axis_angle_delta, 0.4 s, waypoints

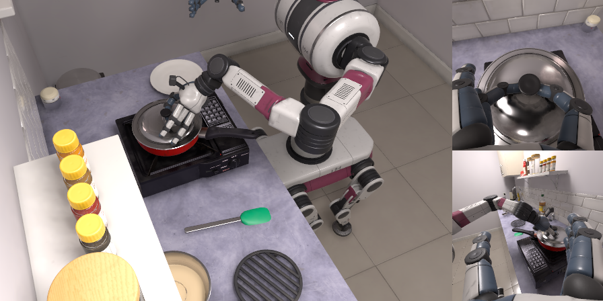R 407 -88 378, 40 91 -7, 92 -40 0, 126, tips 0 -75 145, 23 74 147, 0 74 147, -23 74 147. L 653 102 183, 75 -14 -65, -24 -97 -7, 19, tips 0 22 129, 23 -89 140, 0 -15 130, -23 -89 140. Camera 867 1054 1176, -25 -59 -77, -92 40 0

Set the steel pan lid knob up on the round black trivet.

right position: 0.0 0.0 0.0
left position: -0.1 0.3 2.6; rotation: 0.88 -0.32 0.35 0.2; gripper: 0.4; thumb: 0.0 -2.0 -1.2; index: 0.0 0.9 0.5; middle: 0.0 3.0 -2.2; ring: 0.0 0.9 0.5
